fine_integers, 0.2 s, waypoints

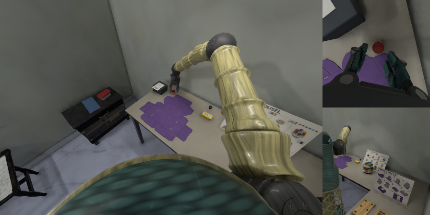R 936 -307 69, 0 0 -100, -11 -99 0, 54. Base. Camera 126 -15 782, 64 -13 -76, -19 -98 0
93611,-30714,6940,-31344,1650,50,5402,0,0,0

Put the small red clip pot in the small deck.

93540,-30735,5188,-31344,1647,41,5404,-6,0,-2
